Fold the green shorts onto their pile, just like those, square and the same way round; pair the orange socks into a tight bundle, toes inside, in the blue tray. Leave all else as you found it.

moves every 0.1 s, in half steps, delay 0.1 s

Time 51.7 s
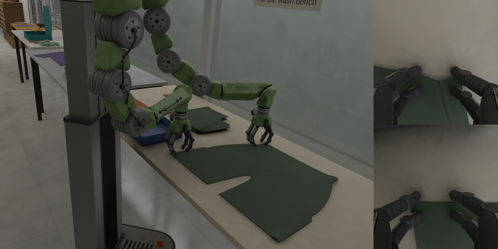C522 R502661574500600500586500551043t518470646i518529646m482530646r482470646e458605512 L598661605500600500595500532043t518530647i518470646m482470646r482532646e521592602

R502502502t500503501i500498501m500497501r500503501 L490504497t500498500i500503500m500503500r500495500
R502502502t500507498i500491498m500490498r500509498 L490502499t500495499i500506499m500507499r500494499
Rt500498501i500504502m500502502r500497502 L492502498t500489497i500515496m500515496r500485496
R502500500t500501501i500501501m500501502r500500502 L492502498t500498501i500500502m500500502r500499502
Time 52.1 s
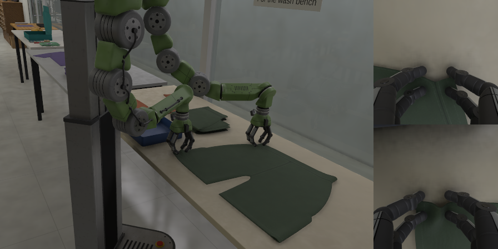C522 R503661575500600500586500550030t518476646i518522645m482522645r482477645e458605512 L597661604500600500595500531031t518524646i518477645m482477645r482524645e519593602

R502500502t500500501i500499501m500499501r500501501 L492500496t500499500i500503500m500503500r500496500
R502502502t500508498i500488497m500490497r500510497 Lt500504503i500494503m500495503r500504503
Rt500501500i500499500m500500501r500501500 L494502498t500500501i500501500m500500501r500501501
R502502500t500507498i500491497m500490497r500510497 L494502498t500495499i500508498m500507498r500494499
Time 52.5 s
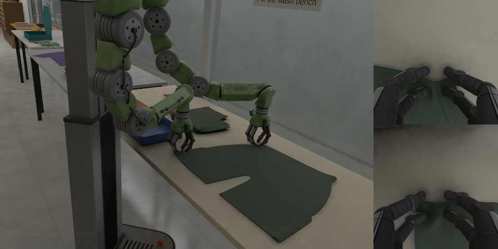C522 R504661575500600500586500550024t518479646i518519646m482519645r482479646e459605513 L596661604500600500595500532021t518520645i518483645m482482645r482518645e519593601

R502500500t500499501i500503502m500502502r500498502 L492502498t500499500i500499501m500499501r500502502
R502500502t500502500i500496500m500497500r500503500 Lt500494498i500508498m500508498r500492498
Rt500511496i500484494m500484494r500516494 L494502498t500501501i500498502m500498502r500502502
R500500500t500500501i500501501m500502501r500499501 L494502498t500499500i500503500m500502500r500498500
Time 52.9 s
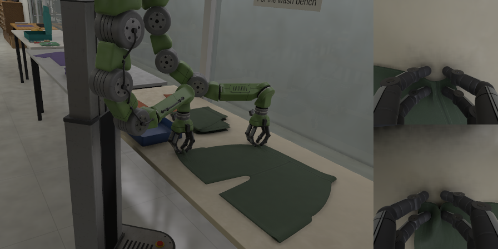C522 R505661575500600500586500550018t518482646i518515646m482515645r482483645e459605513 L595661604500600500595500532016t518517646i518485645m482485645r482517645e518593601

Rt500506498i500492497m500491497r500509497 L494502498t500492497i500512495m500513495r500487495
R500500500t500496503i500508504m500506503r500493503 Lt500498501i500499501m500500501r500498501
Rt500501500i500498500m500498500r500502500 L494502498r500499502
Rt500508497i500488495m500487495r500513495 Lt500497499i500506498m500507498r500494499
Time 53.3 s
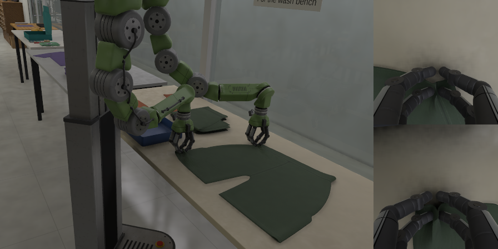C522 R505661576500600500586500551005t518488645i518508644m482511644r482488644e459605514 L594662604500600500595500532002t518511644i518493643m482490644r482511643e518594601

Rt500500501i500500501m500501501r500499501 Lt500501501i500497501m500497502r500503502
Rt500504499i500495498m500493498r500507498 Lt500499501i500499501m500498502r500501502
R500500500t500497502i500508503m500505502r500495502 Lt500501501i500499501m500500501r500500501
Rt500502499i500498500m500496499r500503499 L496502498t500493497i500510496m500509496r500492497
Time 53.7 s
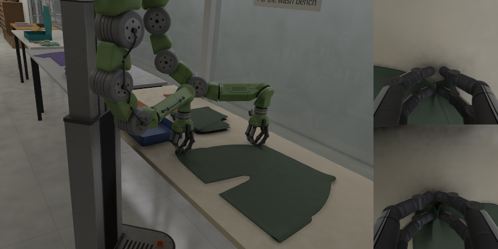C522 R505661576500600500586500551000t518489645i518506644m482510645r482489645e459605514 L594661604500600500595500532007t518513646i518489646m482489646r482511645e517594601

Rt500509496i500487494m500485493r500515493 Lt500499500i500499500m500499500r500501501
Rt500500502i500502502m500499502r500501502 Lt500494498i500507497m500509497r500491497
Rt500498502i500502502m500500501r500500501 Lt500489495i500515493m500518492r500482492
Rt500508497i500488495m500486494r500513495 Lt500501501i500497502m500499501r500501501
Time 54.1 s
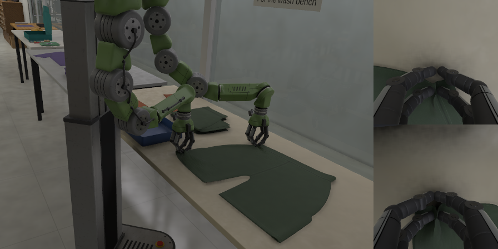C522 R505661576500600500586500551000t518492644i518504643m482509644r482490644e459605514 L594661603500600500595500532001t518510645i518493644m482490645r482510645e517594601

Rt500500501i500504501m500500501r500501501 Lt500496498i500505498m500508496r500492497
Rt500501501i500501502m500502501r500498501 Lt500502502i500497503m500497502r500504502
Rt500503501i500499502 Lt500498501i500501502m500497501
Rt500505500r500497501
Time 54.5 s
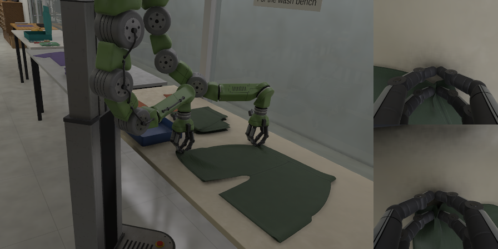C522 R505661576500600500586500551000t518491647i518507646m482510646r482490646e460605514 L594661603500600500595500532000t518508645i518494645m482491645r482509645e517594601

Rt500505500i500495500 Lt500496500i500504500m500498501
Rt500506499i500494499 Lt500495500i500505500m500498501
Rt500505498i500492497m500496499r500504499 Lt500495500i500506500
Rt500517490i500476486m500479490r500521490 Lt500494499i500506499
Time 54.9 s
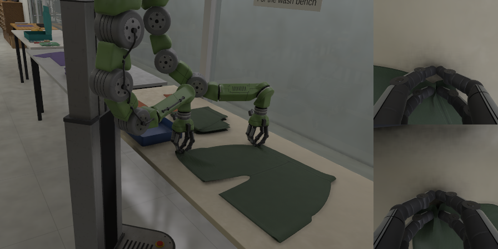C522 R505661576500600500586500551000t518494648i518506648m482511646r482489646e460605514 L594661603500600500595500532000t518507647i518494647m482490646r482510645e517594601

Rt500529481i500461471m500464477r500536477 Lt500489495i500515493m500512496r500489496
Rt500535474i500453459m500457466r500543467 Lt500476485i500533478m500530483r500471483
Rt500534475i500454460r500542467 Lt500466475i500546461m500542468r500458469
Rm500458467 Lt500465474i500547459m500543466r500458467
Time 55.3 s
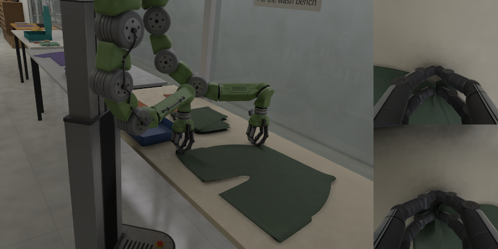C522 R505661576500600500586500551000t518496646i518505647m482508645r482492645e460605514 L594661603500600500595500532000t518505647i518495648m482492646r482508645e517594601

Rt500533476r500541468 Lt500466475r500459468
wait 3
R498494498 L498498500502500498500
R498486498502500500500 L498494500
R500480498504500498500 L498488498502500496500
R500476498506500498500 L500482498502500494500m500542467
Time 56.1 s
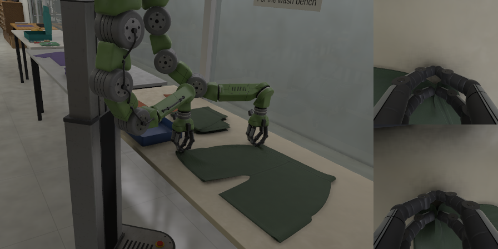C522 R505660576500600501586500551000t518496646i518505647m482508645r482492645e459605514 L594661603500600500595500531000t518504647i518495647m482492645r482507644e517594601

R498472496506500498500 L498478498504500494500
R498470496506500498500 L498478496504500496500
R502468496506502498500 L500478496504500496500
R502470494506502498500 L502478496504500496500
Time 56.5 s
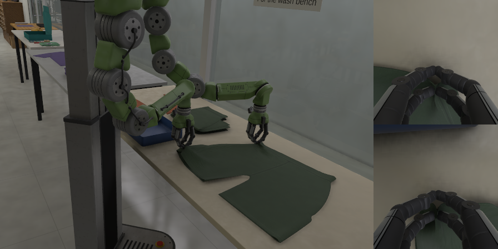C522 R506654576502600505586496551000t518496646i518505647m482508645r482492645e458604512 L594657603504600502595496531000t518504647i518495647m482492645r482507644e514595600

R502468494506500498500 L502478496504500496500
R502470492506500498500 L500478494504500494500
R502470492506500498500 L500478494
R502470492504500498500 L500480494502500496500
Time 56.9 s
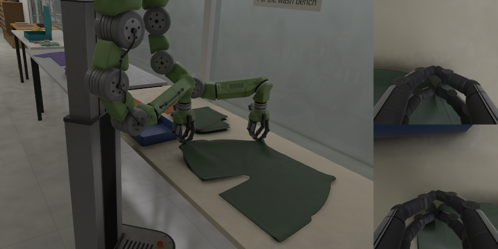C522 R507648574504599509586492550000t518496646i518505647m482508645r482492645e457604510 L595653602507600505595492531000t518504647i518495647m482492645r482507644e513595600

R502474492504500498500 L502480494504500496500
R504476492504500498500 L500482494504500496500
R504480492504502498500 L500484496502500496500
R502482494 L502488496
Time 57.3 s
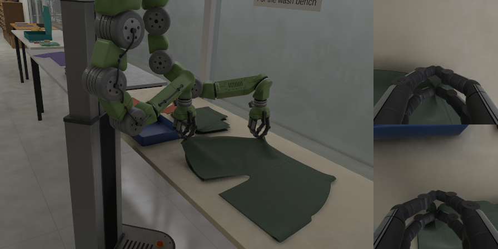C522 R507643573505599513586489550000t518496646i518505647m482508645r482492645e456603509 L595649601510599507594488531000t518504647i518495647m482492645r482507644e512595599

R500490496502500500500 L500492498502500498500
hold
L498498500
R498498500
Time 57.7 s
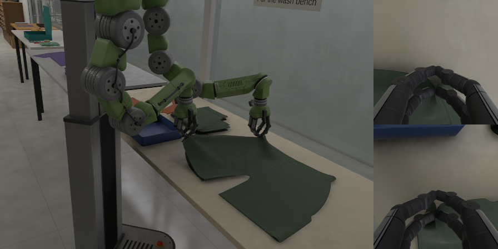C522 R508640572505599515586488549000t518496646i518505647m482508645r482492645e456603508 L595648601512599508594487531000t518504647i518495647m482492645r482507644e511595599

hold
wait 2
L496496498
hold
hold
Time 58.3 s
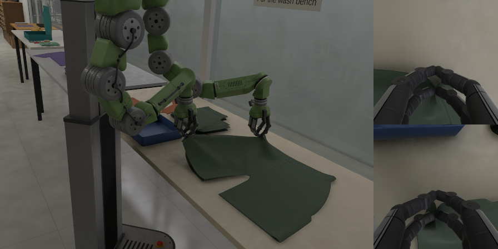C522 R508640572505599514586488549000t518496646i518505647m482508645r482492645e456603508 L595647601512599508594487531000t518504647i518495647m482492645r482507644e511595599

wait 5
R500490494502500498500e496494496 L498492498
R501478490504500498500e496490492 L500488496502500498500e500502498
R505472488506500498500 L502484494502500496500e500506496
R507470486506502498500 L502484492502500496500
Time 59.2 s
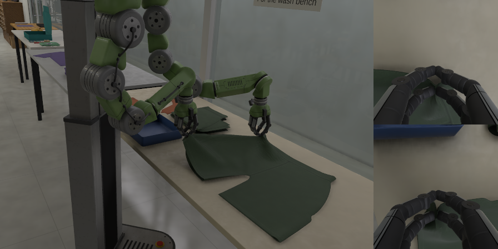C522 R509638571506599516586487549000t518496646i518505647m482508645r482492645e455601507 L595646601512599508594486531000t518504647i518495647m482492645r482507644e511594598

R507468484508502498500 L504480492504500496500
R509466481508500498500 L504480492504500496500
R511464479508500496500 L503480490504500494500
R511464479508502496500 L503480490504500494500
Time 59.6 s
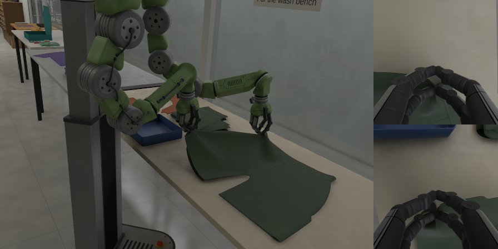C522 R511632568508597521586483548000t518496646i518505647m482508645r482492645e454601506 L596643599515598510594483530000t518504647i518495647m482492645r482507644e511595597

R513462475508502498500 L503478488504502494500
R516462473508502498500 L505478488504502494500
R518460469508502496500 L505480486504500496500
R518462467508502496500 L505478486504500496500
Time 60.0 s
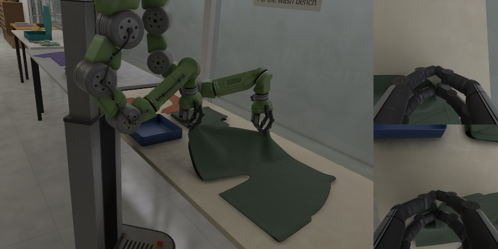C522 R514624563511596527586478545000t518496646i518505647m482508645r482492645e453599505 L598639597519597513593478529000t518504647i518495647m482492645r482507644e511595596

R520462465510502495500 L507478484504500494500
R522462463510502495500 L509478483504500492500
R524462461510502495500 L509478483504500492500
R526464458510502497500 L509476481506502494500
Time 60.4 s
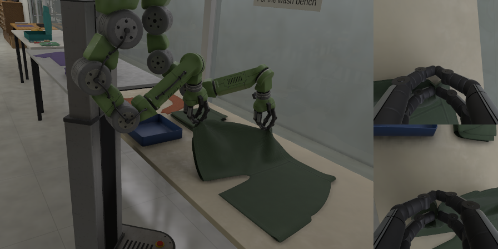C522 R518617557514593533586472543000t518496646i518505647m482508645r482492645e452598504 L599635594523596515592474529000t518504647i518495647m482492645r482507644e511594594

R527466456510502495500 L509478481506502494500
R527468454510502495500 L511480481504500494500
R529470452508502498500 L511480479504500494500
R531472450506502502500 L511480477504500494500
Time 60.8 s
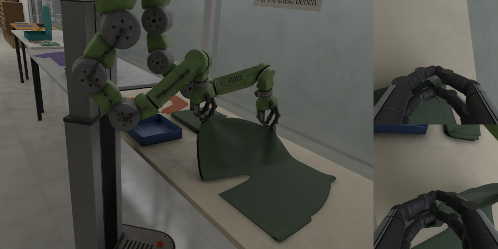C522 R525608547517590541586466539000t518496646i518505647m482508645r482492645e454596504 L602630590528594518591468527000t518504647i518495647m482492645r482507644e512593592

R531474450506502502500 L511482477506502492500
R533476448506502502500 L513482477506502492500
R533478448506500502500 L513482477
R533482448506500504500 L513482477502500498500
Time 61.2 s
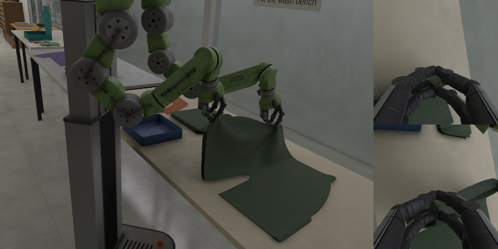C522 R532603537516588545587465536000t518496646i518505647m482508645r482492645e459592504 L605627585533592522589462525000t518504647i518495647m482492645r482507644e513592590

R533484448506502504500 L513486477
R535486448504502502500 L515486477502500500500
R533488448504500502500e527464486 L515486477e514492491
R533492448506500502500 L515486477502500502500e523482485
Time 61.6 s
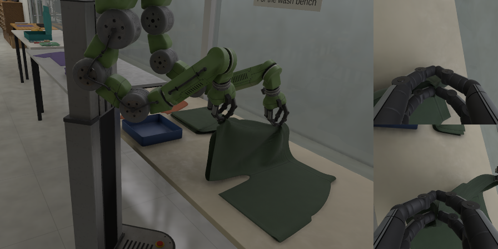C522 R540600526514586550587466534000t518496646i518505647m482508645r482492645e466586502 L609624580533592523589462524000t518504647i518495647m482492645r482507644e517589587

R531494450506502502500 L513488477
R529496450504502502500 L513490477
R527498452504502502500 L513492479502500500500
R527500452504502502500 L513490479
